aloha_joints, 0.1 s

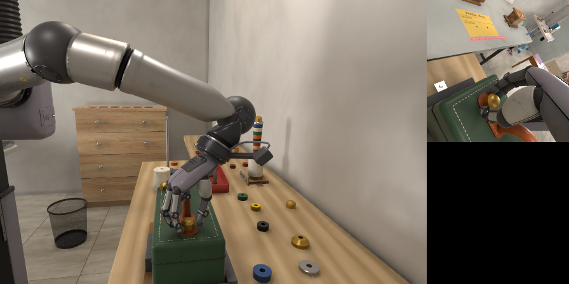R joints 108 41 41 57 114 103 -15, 482 -379 940, 0 0 -100, -94 -33 -1, 24, tips 14 21 104, 19 57 106, 5 57 105, -8 36 47. Torso joints 793. Base. Camera 451 -782 1168, 17 96 -21, 99 -17 2
[1.878, 0.716, 0.714, 1.001, 1.988, 1.806, -0.258, 0.29, 0.014, 0.021, 0.104, 0.019, 0.057, 0.106, 0.005, 0.057, 0.105, -0.008, 0.036, 0.047, 0.793, 0.000, 0.000, 0.000]

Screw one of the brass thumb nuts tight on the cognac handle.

[2.043, 0.808, 0.639, 1.391, 1.669, 1.631, -0.572, 0.28, 0.014, 0.021, 0.104, 0.019, 0.057, 0.106, 0.006, 0.055, 0.105, -0.008, 0.036, 0.048, 0.793, 0.000, 0.000, 0.000]
